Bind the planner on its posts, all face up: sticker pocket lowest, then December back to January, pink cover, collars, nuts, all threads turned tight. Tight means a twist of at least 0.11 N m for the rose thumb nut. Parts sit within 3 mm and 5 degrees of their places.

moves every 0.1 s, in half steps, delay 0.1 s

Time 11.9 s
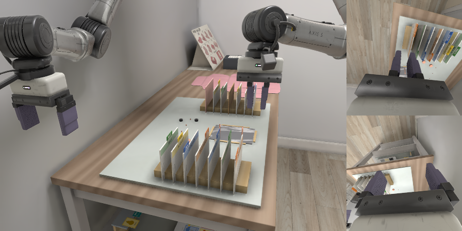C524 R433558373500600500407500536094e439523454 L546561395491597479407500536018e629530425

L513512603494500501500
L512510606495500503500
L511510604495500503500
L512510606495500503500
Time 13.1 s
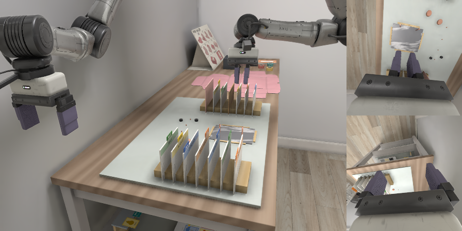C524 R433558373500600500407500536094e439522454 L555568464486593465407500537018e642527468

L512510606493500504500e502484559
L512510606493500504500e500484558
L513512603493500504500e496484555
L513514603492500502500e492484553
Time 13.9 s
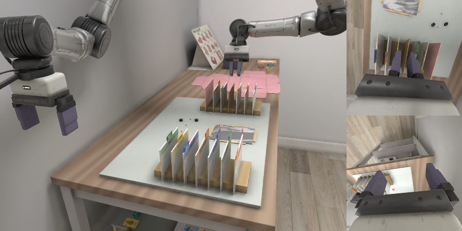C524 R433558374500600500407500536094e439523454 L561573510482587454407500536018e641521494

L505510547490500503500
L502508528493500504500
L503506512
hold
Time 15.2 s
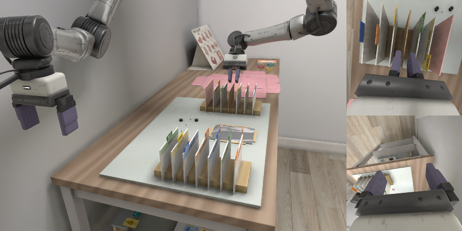C524 R433558373500600500407500536094e439523454 L563586522479582447407500536018e634522500

L500538500500500500482
L501518502
L500506500e495506494
hold
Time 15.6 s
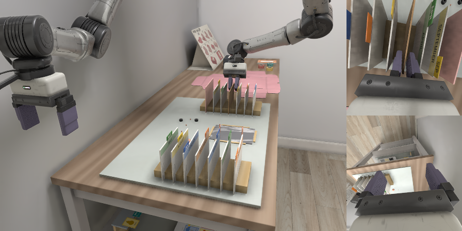C524 R433558373500600500407500536094e439523454 L563593522479582446407500536014e631524500

hold
hold
hold
hold
L500480500
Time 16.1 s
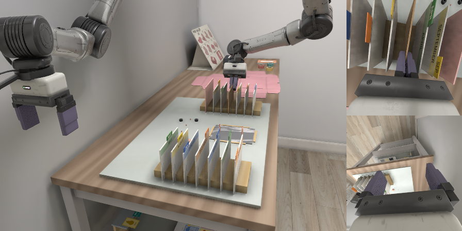C524 R433558373500600500407500536094e439523454 L562593522479582447407500536002e631525499

L500454500
L501424502
L500406500497502499500
L500410500488510495500e521482507
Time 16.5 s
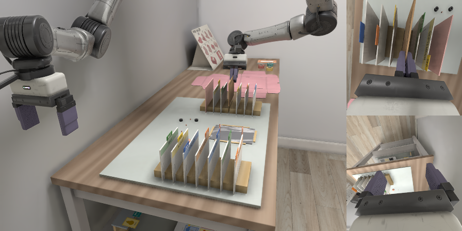C524 R433558373500600500407500536094e439523454 L562581522479582447407500536002e635522500

L501428497480520492500
L497446490475524490500
L498460483474526488500
L497472477474526488500
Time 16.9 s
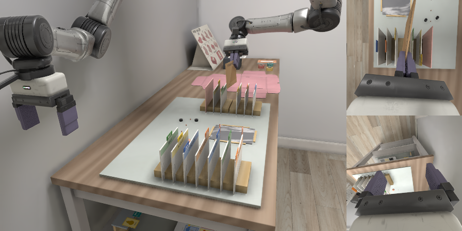C524 R433558373500600500407500536094e439523454 L562566521476575439414512549002e638519501

L498480468473526491500
L496486460473526491500
L495492453474526488500
L494498447474526488500
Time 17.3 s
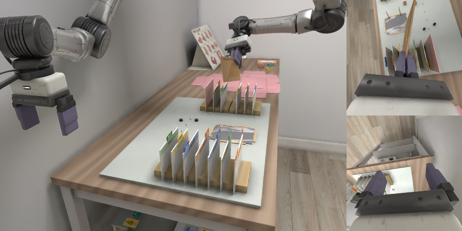C524 R433558373500600500407500536094e439523454 L562562514468564430426530561002e640520497

L494502443475526490500
L492508439475526490500e509516446
L493512436475526490500e509516442
L492518435474526488500e511512441
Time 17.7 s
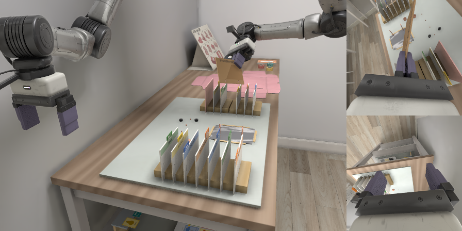C524 R433558373500600500407500536094e439523454 L560563501459554426443548567002e642522487

L495520431476526487500e511510441
L495522431477526489500
L494526429475526490500
L495528431475526490500
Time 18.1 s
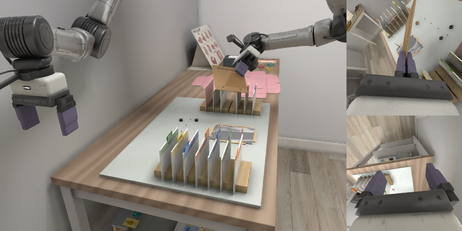C524 R433558373500600500407500536094e439523454 L559568486448544426461564566002e645525474

L494528434474526488500
L496530437474524488500
L496530437477524489500
L498530441477526489500
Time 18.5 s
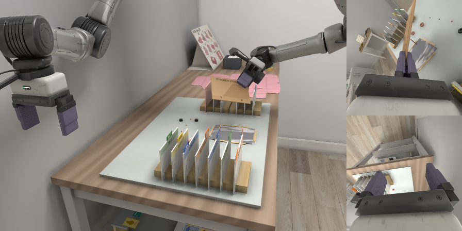C524 R433558374500600500407500536094e439523454 L557574471437534430479579557002e647525461

L500530446474526488500e500496442
L501530453474526488500
L499528458477526489500
L504526467477526489500
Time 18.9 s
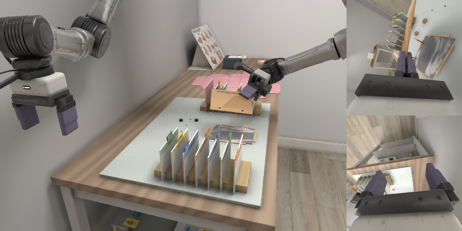C524 R433558373500600500407500536094e439522454 L557581460427527438496590543002e647524449

L506524475477524489500
L505522482482520491500
L504520489488514495500
L502524495494506496500
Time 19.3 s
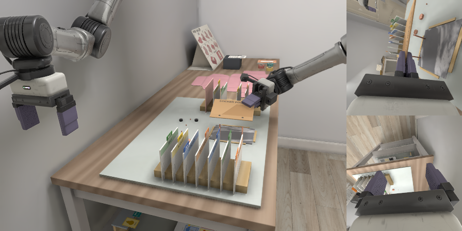C524 R433558373500600500407500536094e439522454 L558586454419524447509595529002e647523442

L500526500497502499500
L498516501
L500506500
hold
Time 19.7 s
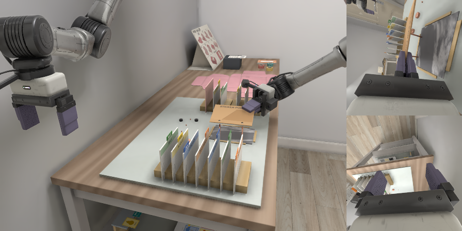C524 R433558374500600500407500536094e439522454 L558590454418523448510596526002e645525442

hold
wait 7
L500506500502500499500
L502514499
L501518497
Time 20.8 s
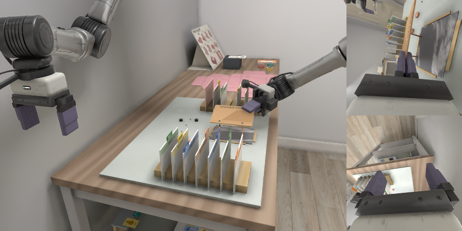C524 R433558373500600500407500536094e439522454 L558591454418524448511596527002e645525442

L500522500
L500530500
L500536500
L500534500
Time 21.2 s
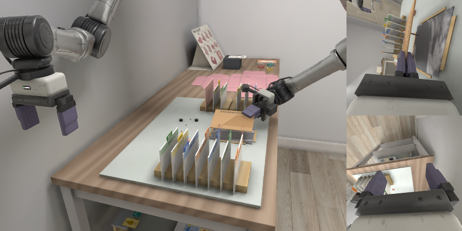C524 R433558373500600500407500536094e439522454 L558596454418524448511596527002e642527443

L500526500
L500514500
hold
hold
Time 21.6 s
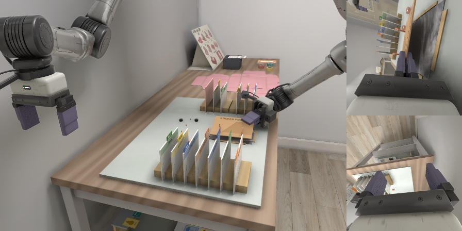C524 R433558373500600500407500536094e439522454 L558601454418524448511596527002e639529444

hold
L500500500500500500515
hold
hold
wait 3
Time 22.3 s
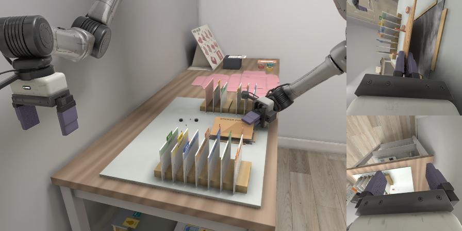C524 R433558373500600500407500536094e439522454 L558601454418524448511596527010e639529444

hold
hold
L510500506
L527500518
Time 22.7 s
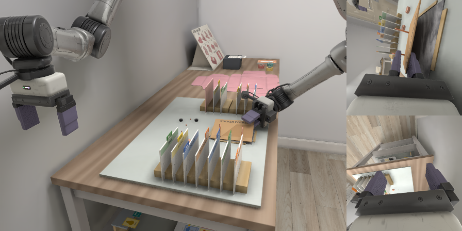C524 R433558373500600500407500536094e439522454 L558601454418524448511596527017e639529444

L541498524503498501500
L545492524505494502500
L536482514512488505500
L518472496520480508500
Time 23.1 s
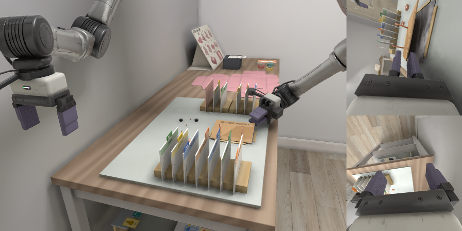C524 R433558373500600500407500536094e439522454 L567600459419525446509595531017e642527446

L503466479523474511500
L493464472524474513500
L487466469523474511500
L478468464525474510500e506494490
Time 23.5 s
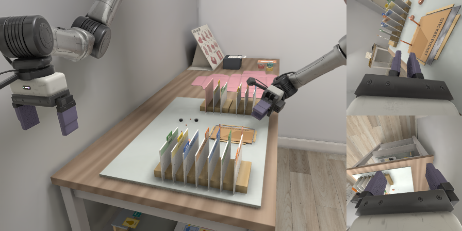C524 R433558373500600500407500536094e439522454 L567593454428529437494588547017e647524447

L471470463526474512500e501498488
L465472457524474513500e496502491
L461474457523474511500e493506495
L456474455525474510500e487510495
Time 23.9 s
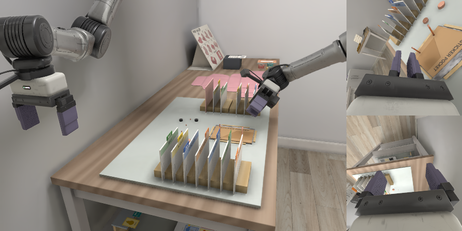C524 R433558373500600500407500536094e439523454 L562587447438535430479578559017e648523445

L452476452526474512500e481514494
L451478450524474513500e475518494
L448480452523474511500e471522494
L446482453525474510500e464524495
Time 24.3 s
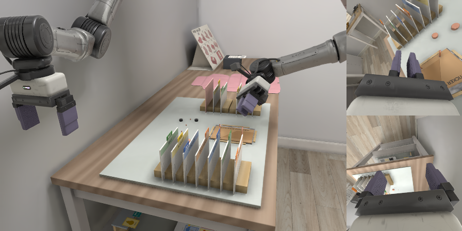C524 R433558373500600500407500536094e439523454 L550581435450545426457561567017e644526443

L446484453525474510500e460524495
L446486453523474511500e454526493
L447488455524474513500
L448490457526474512500
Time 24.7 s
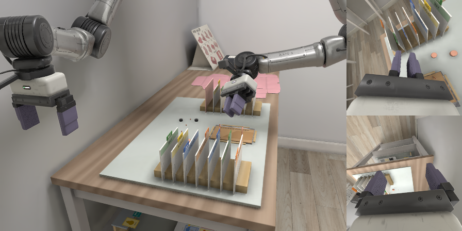C524 R433558373500600500407500536094e439523454 L538578425461556427440544566017e635531442

L451490459525474510500
L455492462525474510500
L459494467525474510500
L464496471523474511500e451518495
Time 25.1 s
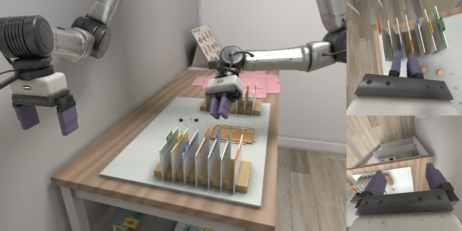C524 R433558373500600500407500536094e439523454 L527576416470567432424526559017e624537442

L468500476524474513500
L472500480526474512500
L480502487523476511500
L488502493520480508500
